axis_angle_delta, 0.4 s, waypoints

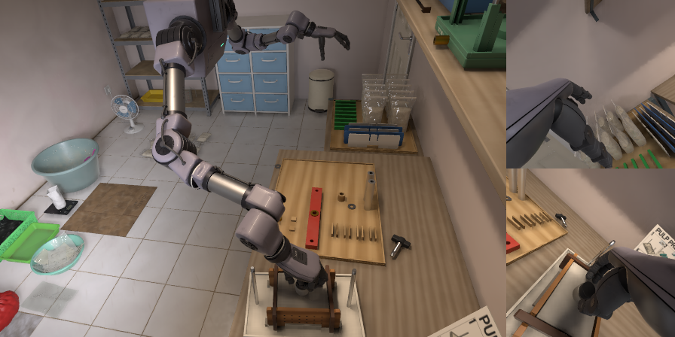R 459 -666 134, -2 -1 -100, 99 13 -2, 40, tips 15 19 124, 23 74 125, 5 75 126, -11 41 64, -27 38 58. L 499 380 347, 43 0 -90, -90 0 -43, 96, tips 15 12 123, 26 -105 124, 5 -106 125, -16 -106 122, -40 -102 103. Base. Camera 503 -1161 872, -22 77 -61, 97 21 -8

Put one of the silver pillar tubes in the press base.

right position: 0.2 0.3 1.6; gripper: 3.7; thumb: 0.0 0.4 0.0; index: 0.0 -0.1 0.0; middle: 0.0 -0.3 -0.1; ring: 0.0 -0.1 0.1; little: 0.0 -0.1 0.1
left rotation: 0.28 0.96 0.06 0.4; thumb: 0.0 0.0 0.0
base: 0.0 0.0 0.0
